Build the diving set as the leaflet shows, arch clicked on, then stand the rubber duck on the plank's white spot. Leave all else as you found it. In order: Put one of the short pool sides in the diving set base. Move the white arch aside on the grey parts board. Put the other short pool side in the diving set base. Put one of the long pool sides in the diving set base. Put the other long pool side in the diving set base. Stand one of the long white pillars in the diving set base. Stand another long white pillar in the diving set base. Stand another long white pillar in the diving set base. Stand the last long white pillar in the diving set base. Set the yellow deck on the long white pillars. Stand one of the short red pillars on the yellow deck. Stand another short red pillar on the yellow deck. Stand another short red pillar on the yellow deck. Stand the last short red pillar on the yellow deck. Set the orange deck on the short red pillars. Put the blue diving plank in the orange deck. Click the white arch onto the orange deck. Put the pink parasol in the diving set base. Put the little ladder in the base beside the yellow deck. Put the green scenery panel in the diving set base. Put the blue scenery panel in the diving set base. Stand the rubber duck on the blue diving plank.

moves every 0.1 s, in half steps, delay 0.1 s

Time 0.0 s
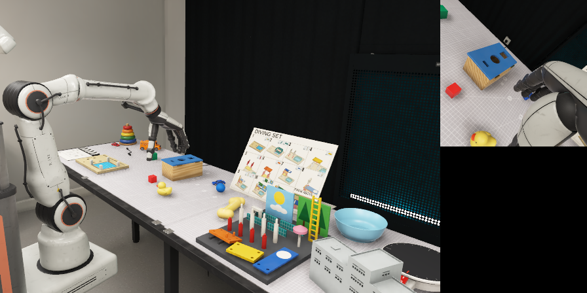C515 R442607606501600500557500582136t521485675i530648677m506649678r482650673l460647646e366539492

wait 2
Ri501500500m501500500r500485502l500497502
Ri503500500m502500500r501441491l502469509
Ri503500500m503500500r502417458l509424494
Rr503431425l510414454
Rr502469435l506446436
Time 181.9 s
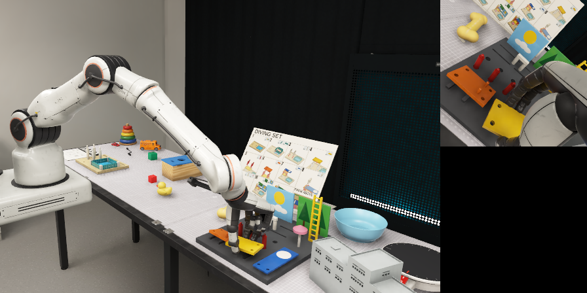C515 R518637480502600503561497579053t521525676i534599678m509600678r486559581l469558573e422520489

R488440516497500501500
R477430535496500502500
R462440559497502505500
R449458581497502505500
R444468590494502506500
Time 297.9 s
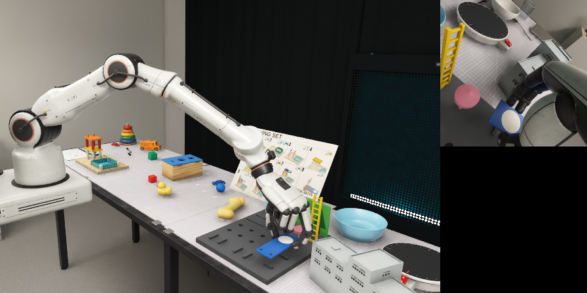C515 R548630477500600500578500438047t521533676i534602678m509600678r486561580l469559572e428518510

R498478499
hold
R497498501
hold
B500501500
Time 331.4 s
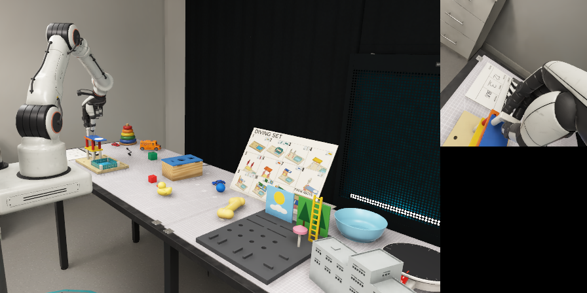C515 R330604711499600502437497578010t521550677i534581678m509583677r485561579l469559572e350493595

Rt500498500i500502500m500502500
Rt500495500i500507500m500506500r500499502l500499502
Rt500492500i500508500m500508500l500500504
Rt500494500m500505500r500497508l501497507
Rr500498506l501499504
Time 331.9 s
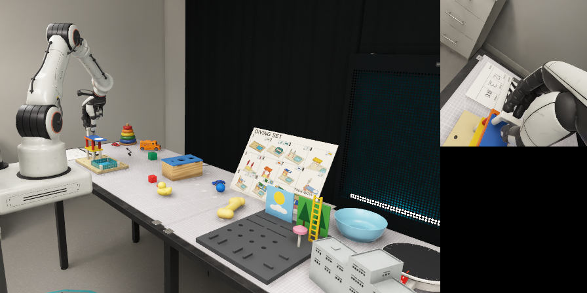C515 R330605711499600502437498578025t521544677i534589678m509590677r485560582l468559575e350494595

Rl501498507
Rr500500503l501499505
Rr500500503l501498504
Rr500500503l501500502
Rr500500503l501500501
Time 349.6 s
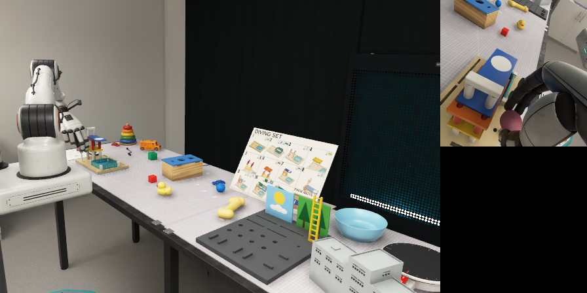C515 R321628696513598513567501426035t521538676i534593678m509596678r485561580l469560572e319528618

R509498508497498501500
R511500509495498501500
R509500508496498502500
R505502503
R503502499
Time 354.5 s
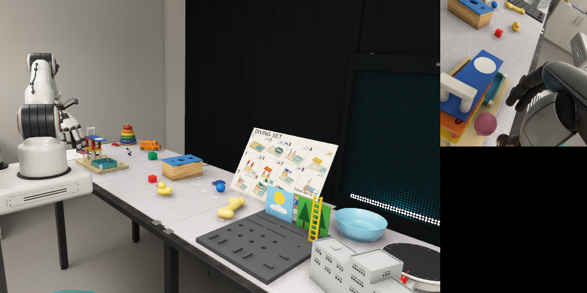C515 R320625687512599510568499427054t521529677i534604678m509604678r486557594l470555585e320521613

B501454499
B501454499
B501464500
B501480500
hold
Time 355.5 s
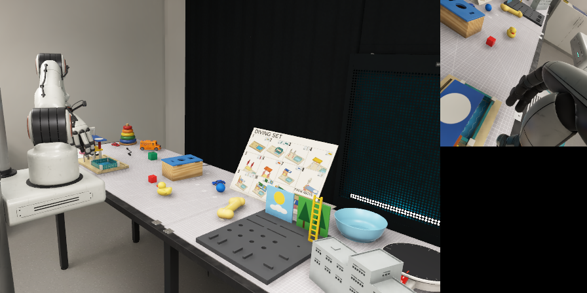C515 R336625671512599510568500427054t521529677i534604678m509604678r486557594l470555585e336521596

hold
R518496485t500503500i500496500m500497500
R540494472500498500500i499497500m500499500
R557490459499498502500t501506499i499496499m500497499r500500498l500501498
R569488450t500501500m500499500r500499500l500501500
R582486444497498501500t500503500i500497500m500498500r500500499
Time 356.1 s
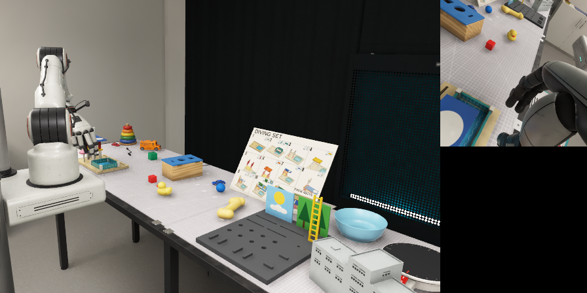C515 R344624666511599510569500428048t521532677i533601678m509602678r486557593l470555584e340514593

R587486440t500500501i501500500r500500501l500499501
R593486434498498499500t500502500
R593486434498498499500t500499500m500499500
R594484435496498500500
R591486437496498500500t500499500
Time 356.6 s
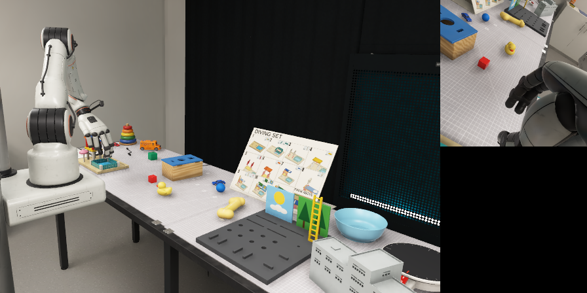C515 R367621649509599511571501430044t522534677i534599678m509600678r486557593l469555585e352497580

R593486437497498498500
R592486436
R592486436497498498500
R594486435
R593486437497498498500
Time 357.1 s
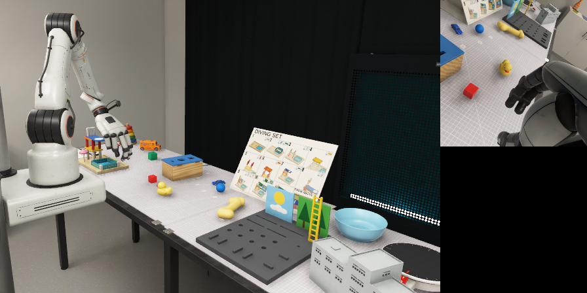C515 R392618632507599509573501432045t521533677i534599678m509599678r486557593l469555585e363487567

R592486436497498498500
R593486437497498498500
R594486435
R593486437498498496500
R593486437498498496500
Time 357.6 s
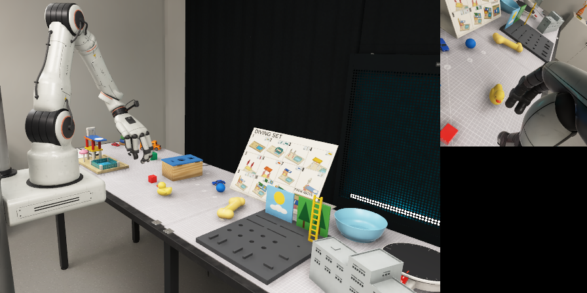C515 R417615614506600508575501433045t521533677i534599678m509599678r486557593l469555584e370481554

R594486435497498498500
R594486435
R592486436497498498500
R594486435
R594486435498498496500
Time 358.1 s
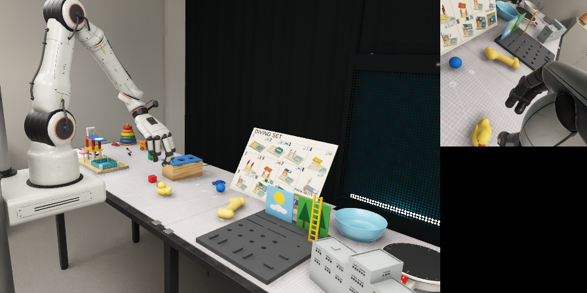C515 R442612597504600507576501435045t521533677i534599678m509599678r486557593l469555584e375478543

R596486436498498496500
R594486435498498496500
R594486435497498498500
R594484435
R594486435498498496500
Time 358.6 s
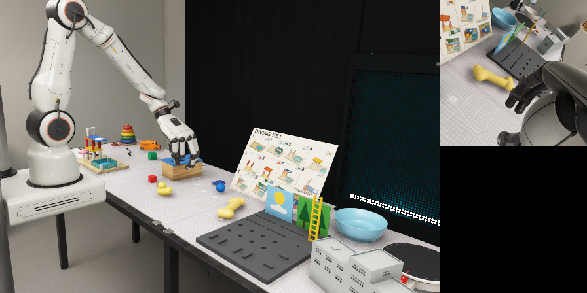C515 R467609579503600506578501438045t521533677i534599678m509599678r486557593l469555584e379478538

R594486435496498495500
R593486437495498497500
R594486435497498498500
R592486436
R594484435498498496500
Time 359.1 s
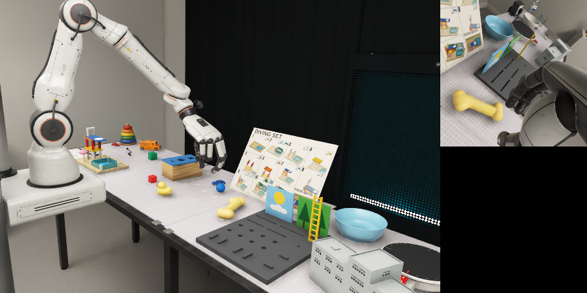C515 R492606562502600505580501440045t521533677i534599678m509599678r486557593l469555584e388479536

R593486437
R592486436497498498500
R593486434497498498500
R594484435
R594484435498498496500
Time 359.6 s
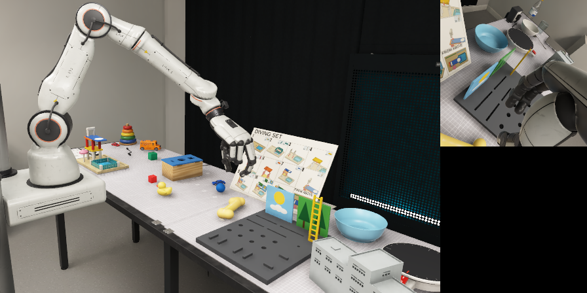C515 R517603544501600503581501442045t521533677i534599678m509599678r486557593l469555584e401484534

R594486435497498498500
R592486436497498498500
R594486435498498499500
R591486437499496497500
R592486436498496496500
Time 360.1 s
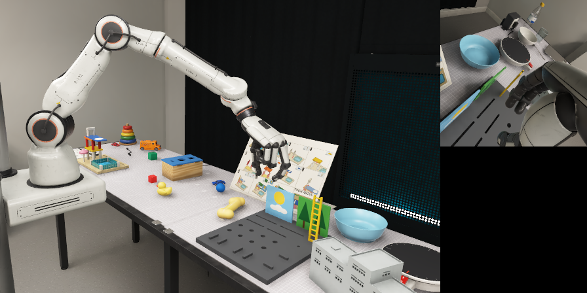C515 R542600527500600502583501444045t521533677i534599678m509599678r486557593l469555584e418493530

R589486436498498496500
R591486437498498496500
R586488442497498498500
R576496447498498499500
R560508457
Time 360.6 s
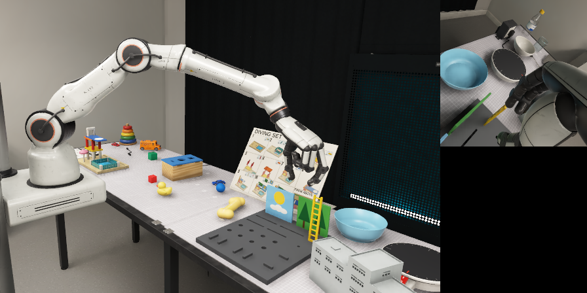C515 R566597510499600500584501446045t521533677i534599678m509599678r486557593l469555584e435510524

R532520477
R511526493
R502516501
hold
hold
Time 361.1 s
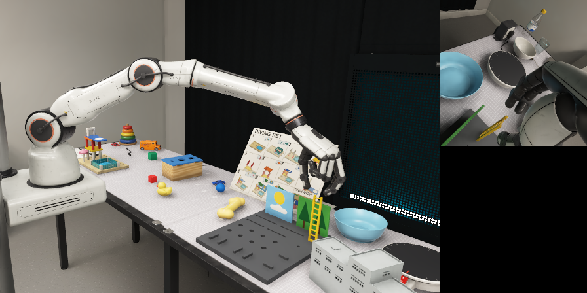C515 R575602504499600500584501446045t521533677i534600678m509599678r486557593l469555584e443521521

hold
hold
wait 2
R495496501
hold
hold
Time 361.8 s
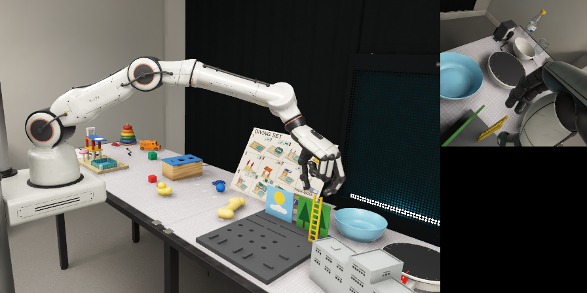C515 R575602504500600500584500446045t521533677i534600678m509599678r486557593l469555584e442520521

hold
R499504502497500501500
R502512504496500502500
R506518506497500505500
R504518505
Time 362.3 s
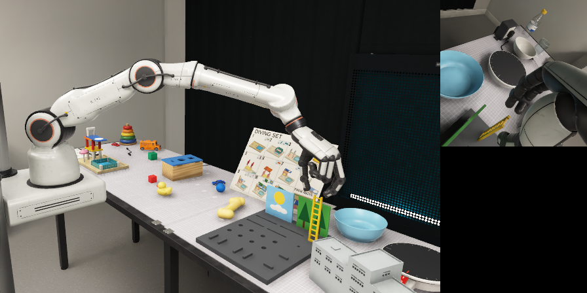C515 R576604504498600499584501446045t521533677i534600678m509599678r486557593l469555584e443522522

R501520503497500501500
R499520502
R499520502
R497518501
R497510501
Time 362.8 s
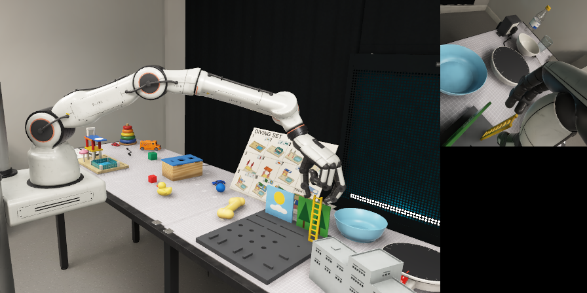C515 R577610505497600497584501446045t521533677i534600678m509599678r486557593l469555584e446527523

R498500499
hold
Rt500503500i500498500m500498500
Rt500506500i500496500m500495500
hold
Rt500505500i499496500m500495500
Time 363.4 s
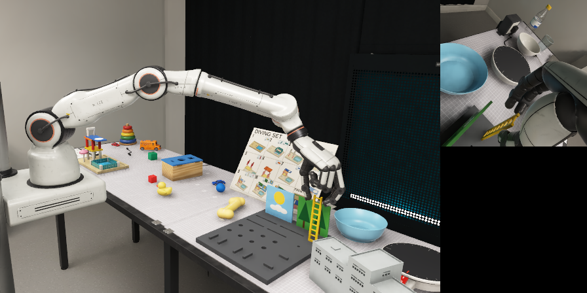C515 R577611505497600497584501446038t522537677i534597678m509596678r486557593l469555584e446527523

Rt500504500i500496500m500495500
Rt500504500i500496500
Rt500504500i500496500m500495500
Rt500504500i500496500m500495500
Rt499500500i500496500m500501500
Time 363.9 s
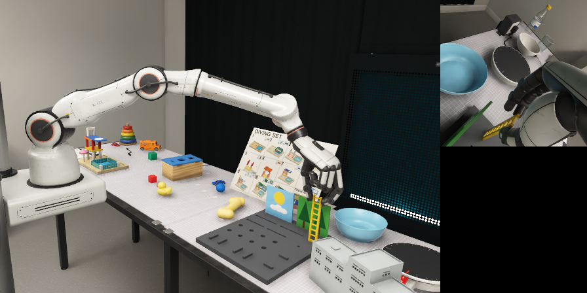C515 R577611505497600497584501446026t522543677i534591678m509590678r486557593l469555584e446527523

Ri500496500
Ri500496500m500501499
Ri500496501
Ri500496500
Ri500495500
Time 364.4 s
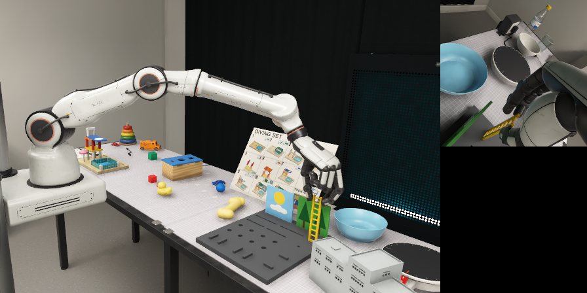C515 R577611505497600497584501446024t521542677i534585678m509591678r486557593l469555584e446527523

Ri500494500
Ri500495500
Ri500494500
Rt500503499i500499499
Rt501507499i499498499m500498500r500500499l501501499
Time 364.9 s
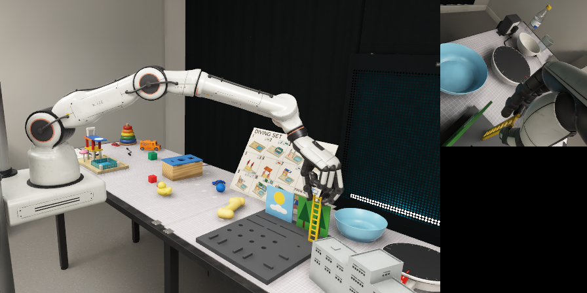C515 R577611505497600497584501446020t521542677i534576678m509591678r486557593l469555584e446527523

Rt501510498i499498499m500496499r500500496l501501496
R497494501
R497486501i499497499m500493498r500500496l501501496
R497476501t500507498r500500496l501501496
R496470500r500500496
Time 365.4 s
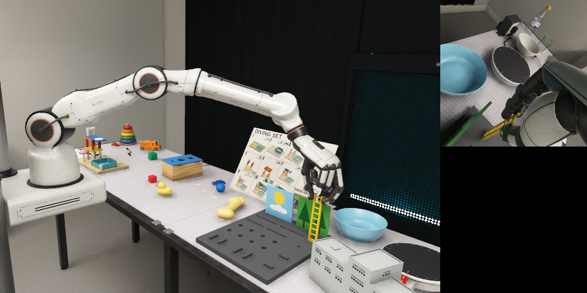C515 R577609505497600497584501447015t522546676i533573677m509592678r486557589l470557580e446527523

R496474500r500501496l500501497
R497486501r500501496l500501497
R497494501
Rr499501496l500501497
hold
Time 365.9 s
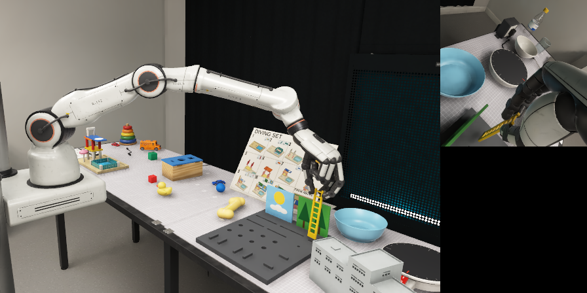C515 R576605505497600497584501446014t522547676i532573676m509592678r486558583l470558575e445526523

R497494501
R497478501r500502499l500501499
R495458501500498500500
R486432508
R474420520500496500500t499506499m500492497r499502499
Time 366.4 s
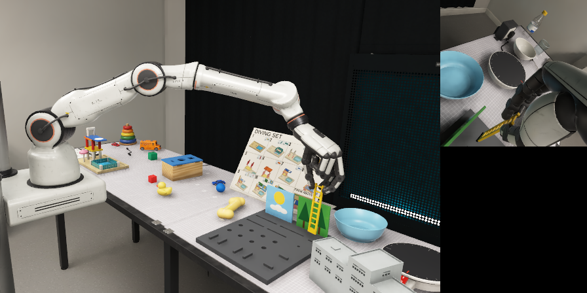C515 R576600505497600497585501447014t522547676i532573676m509592678r486560580l469560573e444524523

R454436538500492500500
R434462552501490503500
R421478562501488503500
R414482567500486500500
R412484571502486501500
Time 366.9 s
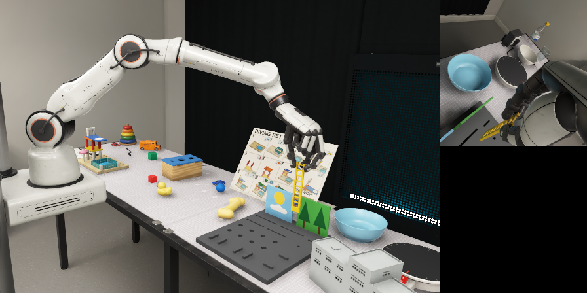C515 R561587518498600497589501455015t522546677i532573676m510591678r485561579l469560572e431505526

R413484569501486503500
R413486569501486503500
R412486571501486503500
R412486571502486504500
R413486572502484504500
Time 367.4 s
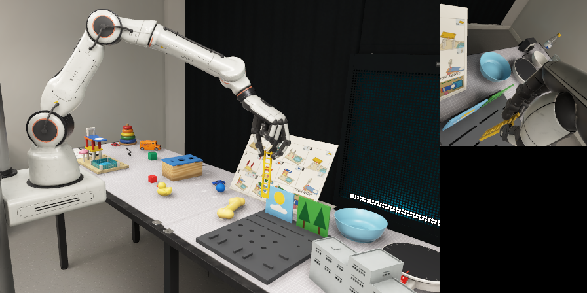C515 R537584538499600496594500467015t522546677i532573676m510591678r485561579l469560572e410488530

R415486568501484503500
R414486570501486503500
R413484572502486504500
R414486570502484504500
R413486572502484504500
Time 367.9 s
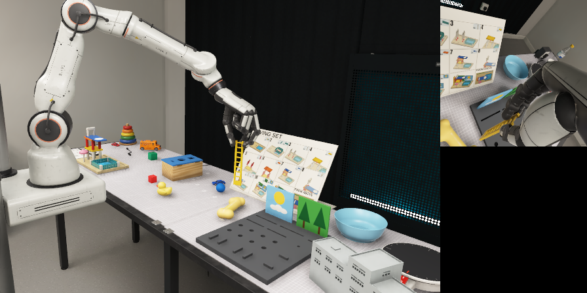C515 R514580557499600497598500481015t522546677i532573676m510591678r485561579l469560572e391479532

R414486570501484503500
R413486572501484503500
R413486572502484504500
R413486572502484504500
R413486572502484504500
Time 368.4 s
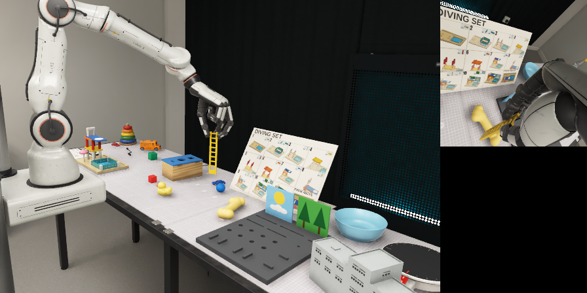C515 R490577577500600497600500496015t522546677i532573676m510591678r485561579l469560572e374476529

R414486570502484504500
R414486570502482504500
R416486571501482503500
R415486573502484504500
R416486571502484504500
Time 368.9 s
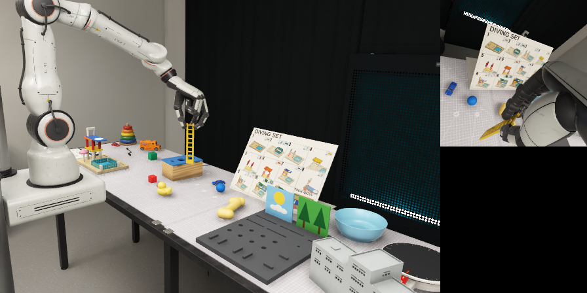C515 R467573596500600497599500512015t522546677i532573676m510591678r485561579l469560572e364475523

R416486571502484504500
R413486572502484504500
R416486571502484504500
R414486575502482504500
R416486571501482503500
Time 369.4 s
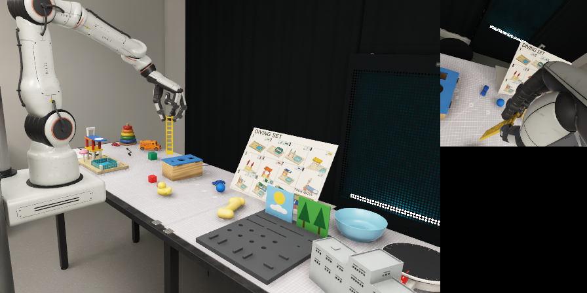C515 R444570616501600498596500526015t522546677i532573676m510591678r485561579l469560572e362475519

R415486573501482503500
R415486573502484504500
R413486572501484505500
R416486571501484503500
R416486571501484503500
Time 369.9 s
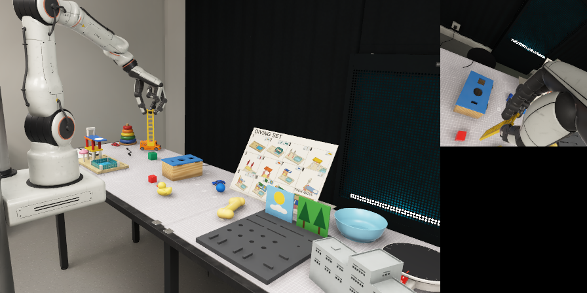C515 R420566635501600497591500541015t522546677i532573676m510591678r485561579l469560572e364475522

R415486573502484504500
R415486573502482504500
R413486572502482504500
R414486570502484504500
R414486570502484504500
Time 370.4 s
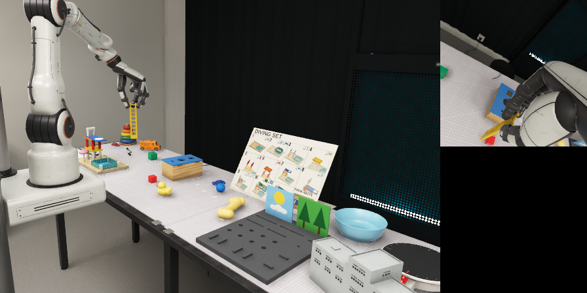C515 R397563655501600498584501554015t522546677i532573676m510591678r485561579l469560572e365476532

R417486569502484501500
R416486571503484502500
R415486573502484504500
R417486569502484504500
R415486568503484502500
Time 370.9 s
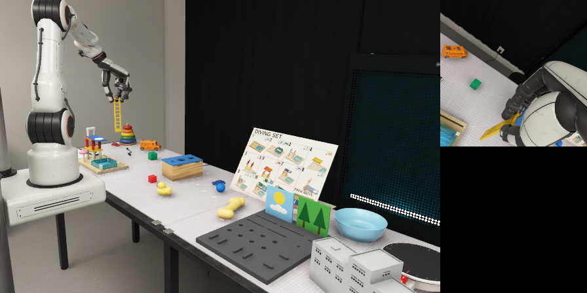C515 R373560675500600498575501566015t522546677i532573676m510591678r485561579l469560572e363478547

R415486568503484502500
R415486568502486501500
R414484570502486501500
R413486572503484502500
R414486570502484504500
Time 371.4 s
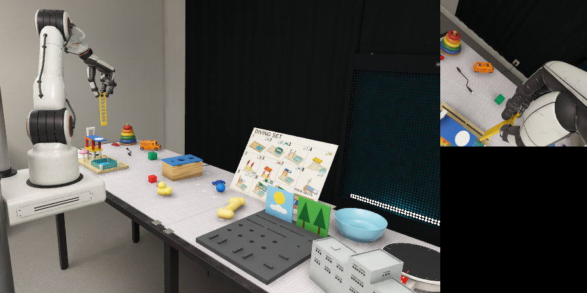C515 R350556694501600498565501576015t522546677i532573676m510591678r485561579l469560572e356485564

R418488568502486504500
R418490568503486502500t498507498
R424504562503486502500
R437522551503488502500
R454536538503492502500
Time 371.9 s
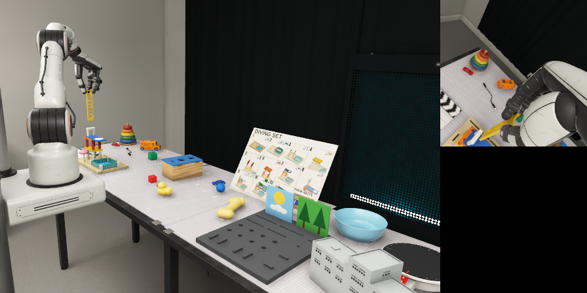C515 R328555713501600498554501584015t521546677i532573676m510591678r485561579l469560572e346501583

R471544525503496502500
R487550513
R494554506
R499558502502498501500
R500558500
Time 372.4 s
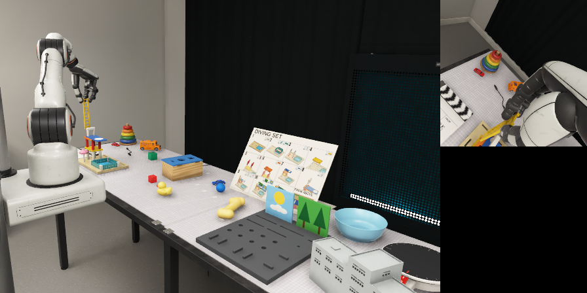C515 R322569718500600499552501586015t521546677i532573676m510591678r485561579l469560572e342508589

R503556499
R501556498
R502558497
R502556497
R501556498
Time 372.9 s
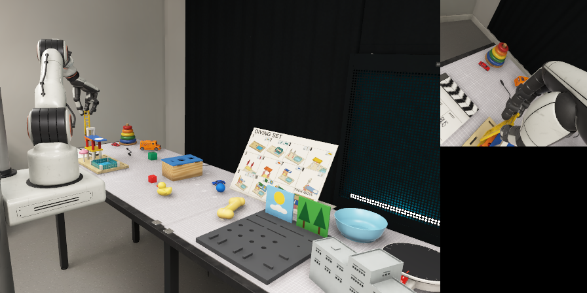C515 R322585718500600499551501586015t521546677i532573676m510591678r485561579l469560572e342509589

R501554498
R501556498
R501556498
R502550497
R502540497
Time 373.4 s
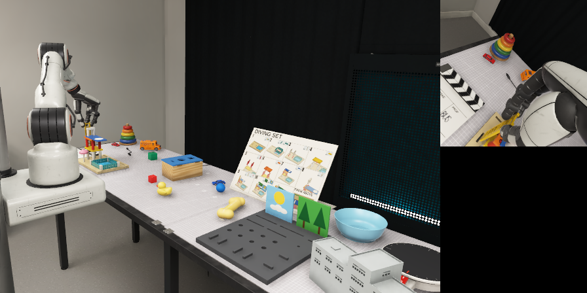C515 R322601718500600499551501586015t521546677i532573676m510591678r485561579l469560572e341512592

R501524498
R499508497t500507498m499492497
hold
hold
hold
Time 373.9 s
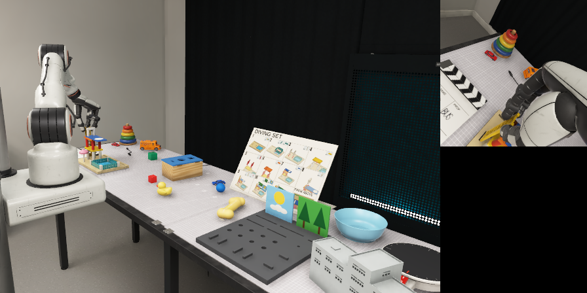C515 R322606718500600500551501586015t522546677i532573676m509591678r485561579l469560572e341513592

R501498498
hold
hold
R505498496
hold
hold
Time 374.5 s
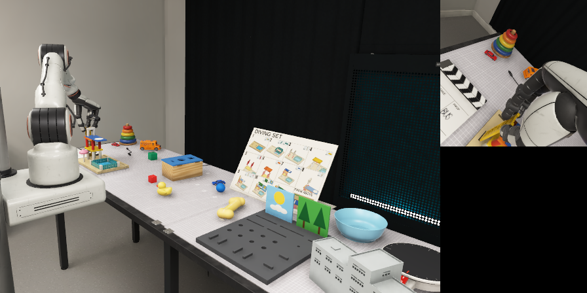C515 R322606718500600500551501586015t522546677i532573676m509591678r485561579l469560572e341513592

hold
R499502497503500499500
R499506497
R501506498502500501500
R501502498
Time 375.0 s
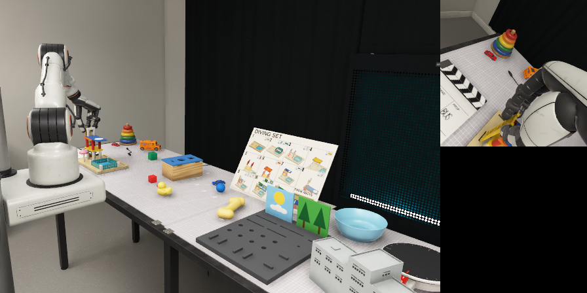C515 R322607718500600501551499586015t522546677i532573676m509591678r485561579l469560572e341512592

R501502498
R499502497
R501506498
R501506498
hold
